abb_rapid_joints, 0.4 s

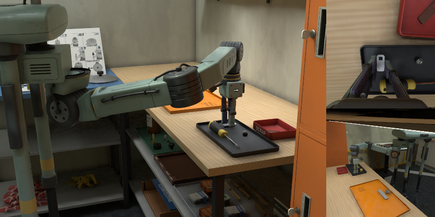R joints 30 102 -84 90 -78 96 -131, 752 149 28, 0 0 -100, 20 -98 0, 20. Torso joints 491. Base. Camera 407 -1175 482, 8 95 -29, 100 -9 -2
MoveAbsJ [30.0,102.3,-84.1,89.6,-77.8,95.9,-131.0], vmax, fine, tool0;
g_MoveTo 19.5;
Set_torso [491.0];
Set_base [0.0,0.0,0.0];

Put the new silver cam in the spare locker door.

MoveAbsJ [29.9,103.3,-83.2,88.8,-77.0,96.9,-131.3], vmax, fine, tool0;
g_MoveTo 13.7;
